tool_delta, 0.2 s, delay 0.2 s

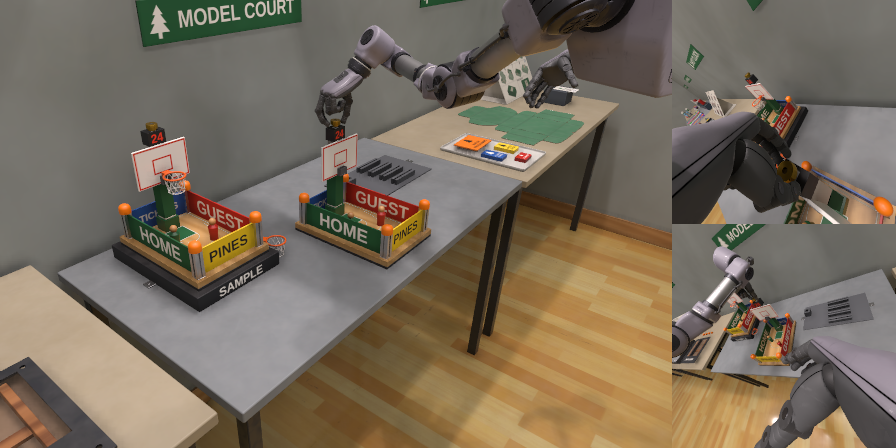R 557 343 1328, -28 48 -83, -75 43 51, 96, tips 15 -12 123, 26 105 124, 5 106 125, -16 106 122, -40 102 103. L 1 437 1359, 0 100 1, 96 -1 29, 33, tips 15 -23 124, 23 -71 126, 5 -71 125, -11 -40 66, -27 -38 59. Base. Camera 753, 0 49 87, 100 -1 0

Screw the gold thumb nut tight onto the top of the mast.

R500500500t500500500i500500500r500500500 L499500500500499479489t500496500i499509500m500507500r500500500l500500500 B500500500
